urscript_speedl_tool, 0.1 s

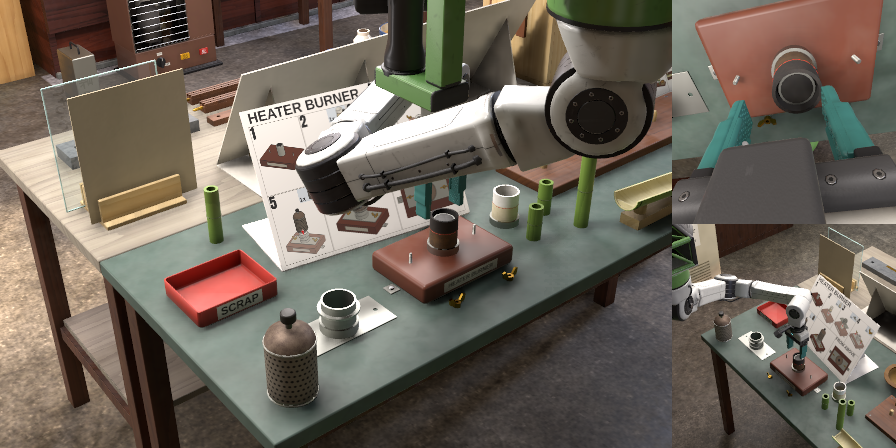R 163 772 1352, 0 100 -1, 80 1 60, 68. Base. Camera 911, -1 51 86, 100 3 0

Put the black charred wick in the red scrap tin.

speedl(in_tool([0.007, 0.028, 0.092, 0.00, 0.00, 0.00]), a=5)
rq_move(72)
set_base([0.000, 0.000, 0.00])
